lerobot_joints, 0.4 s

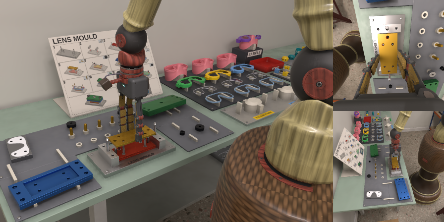R joints 16 16 33 105 1 26 105, 493 -128 80, -1 1 -100, 86 -52 -1, 55. Torso joints 239. Base. Camera 108 604 573, 32 -83 -46, -93 -38 4
{"j1.pos": 15.8, "j2.pos": 16.4, "j3.pos": 33.0, "j4.pos": 104.6, "j5.pos": 0.6, "j6.pos": 26.4, "j7.pos": 104.8, "grip.pos": 42, "t1.pos": 238.7, "forward.pos": 0.0, "left.pos": 0.0, "turn_left.pos": 0.0}

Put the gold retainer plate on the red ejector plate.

{"j1.pos": 15.8, "j2.pos": 18.5, "j3.pos": 34.1, "j4.pos": 103.5, "j5.pos": 0.6, "j6.pos": 24.2, "j7.pos": 104.8, "grip.pos": 31, "t1.pos": 238.7, "forward.pos": 0.1, "left.pos": 0.0, "turn_left.pos": 0.0}
